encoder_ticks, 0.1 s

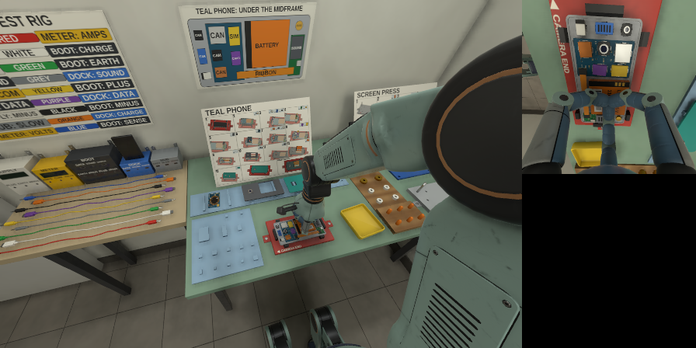R joints 4 6 127 1 36 22, 343 -27 827, 0 0 -100, 89 -46 0, 0, tips 0 -8 133, 5 4 133, -6 3 133. Torso joints 145. Base. Head -14 46. Camera 62 190 1396, 68 -17 -72, -25 -97 0
2097,2116,3491,2062,2455,2302,0,0,-8,133,5,4,133,-6,3,133,145,0,0,2048,1886,2568

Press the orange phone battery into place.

2100,2114,3500,2064,2450,2298,0,0,-1,128,-4,-3,126,3,-1,127,144,0,0,2048,1886,2568
